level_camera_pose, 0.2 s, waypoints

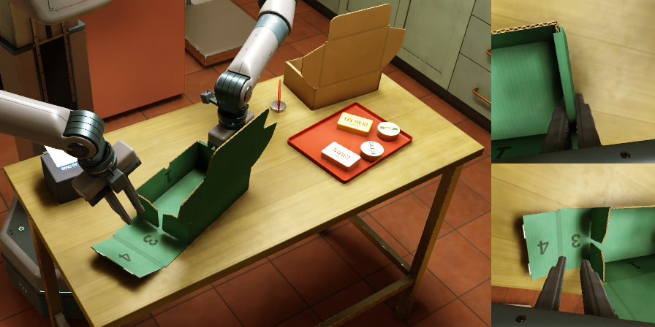R -180 1017 991, 27 94 18, 66 -32 68, 23. L 25 1127 1244, 1 100 -1, 57 0 82, 9. Base. Camera 1148, 4 66 75, 100 -6 0
R455754498527594518566468568023 L506782561501600499557500582009 B500500500

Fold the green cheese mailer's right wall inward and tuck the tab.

R447756483514598510564483575026 L506783561500600500557500582000
